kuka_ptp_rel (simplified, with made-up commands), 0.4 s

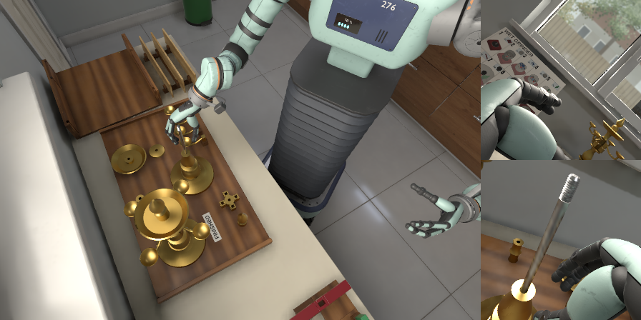R joints 23 21 -6 115 35 -116 108, 517 -274 178, 30 20 -93, 65 -76 4, 34, tips 13 16 104, 18 63 105, 3 62 105. L joints -2 74 -25 106 20 42 108, 415 292 249, 17 -98 9, -98 -18 -9, 81, tips 13 10 103, 18 -89 104, 3 -89 105. Torso joints 285. Camera 807 71 829, -43 -24 -87, -53 85 2

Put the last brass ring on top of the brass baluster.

R: GRIP(58.7)
R: SET_thumb({thumb_x -0.1, thumb_y -25.8, thumb_z -1.0})
R: SET_index({index_x -5.0, index_y 25.1, index_z -1.8})
R: SET_middle({middle_x 2.2, middle_y -25.5, middle_z -41.8})
